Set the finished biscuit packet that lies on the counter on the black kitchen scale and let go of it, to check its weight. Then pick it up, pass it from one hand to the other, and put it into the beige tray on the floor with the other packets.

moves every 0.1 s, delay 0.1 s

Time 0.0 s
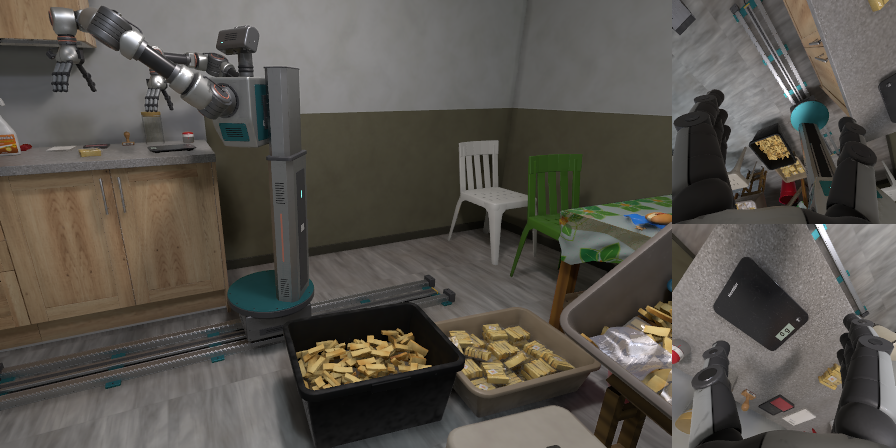C519 R293520741500600500476500403126t500425645i523574647m500574647r477574647e346469804 L255497646500600500524500597126t500576645i523426647m500426647r477426647e322454594

hold
B504503504
B514510513
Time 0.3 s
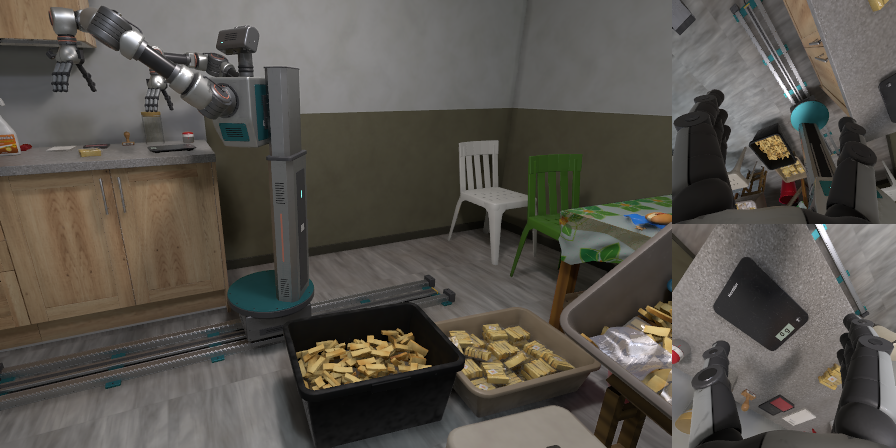C519 R293520740500600500476500403126t500425645i523574647m500574647r477574647e346469804 L255497645500600500524500597126t500576645i523426647m500426647r477426647e322454594

B527519525
B538526534
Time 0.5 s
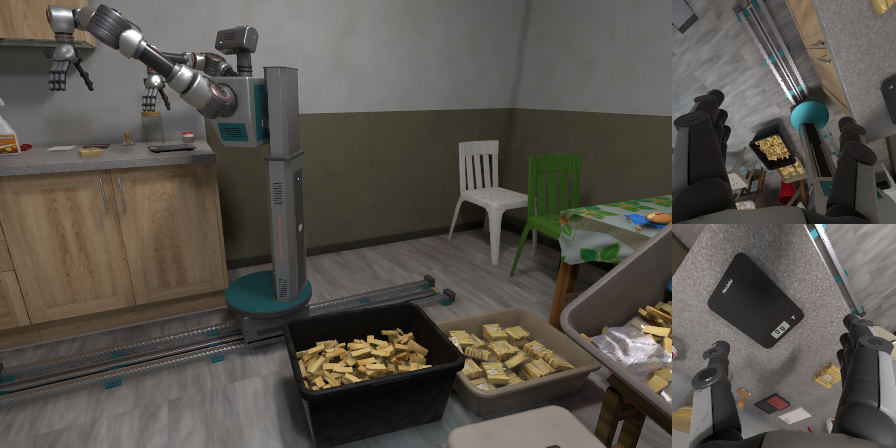C519 R288519737499600500478499402126t500425645i523574647m500574647r477574647e342469801 L254496641499600500522501598126t500576645i523426647m500426647r477426647e321454592

B544529539
B544528539
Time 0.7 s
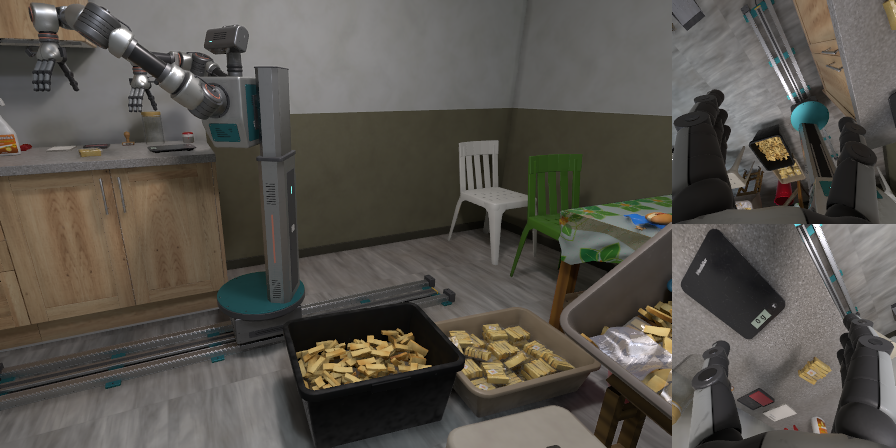C519 R275520725500600500484500401126t500425645i523574647m500574647r477574647e328469794 L245497627500600500516500599126t500576645i523426647m500426647r477426647e317454583

B539523534
B528515524
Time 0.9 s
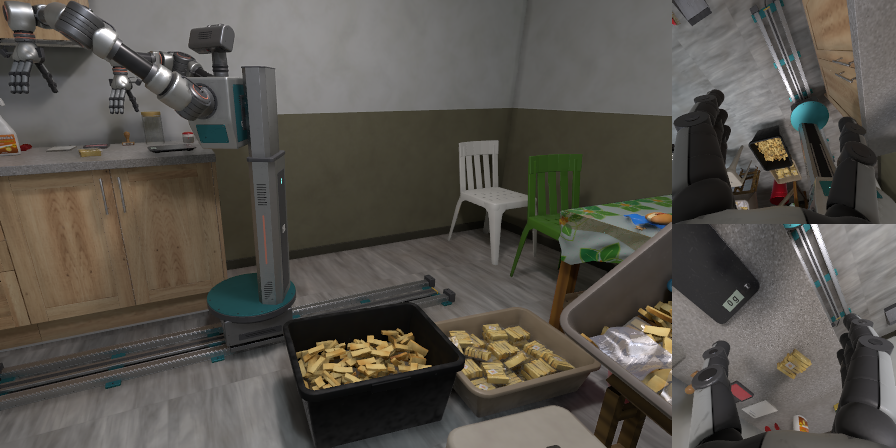C519 R261520712501600500490500401126t500425645i523574647m500574647r477574647e310469784 L237498612500600500510500599126t500576645i523426647m500426647r477426647e313454574

B513507512
hold
